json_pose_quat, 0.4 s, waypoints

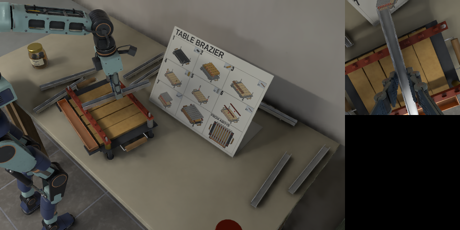R 336 -434 170, 7 -1 -100, -35 -94 -2, 21. Base. Camera -168 -1172 963, 51 47 -72, 68 -73 1
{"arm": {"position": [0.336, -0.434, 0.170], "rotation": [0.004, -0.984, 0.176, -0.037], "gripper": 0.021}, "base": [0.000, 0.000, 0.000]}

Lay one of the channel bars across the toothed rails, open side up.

{"arm": {"position": [0.294, -0.507, 0.162], "rotation": [-0.003, -0.994, 0.101, -0.039], "gripper": 0.010}}
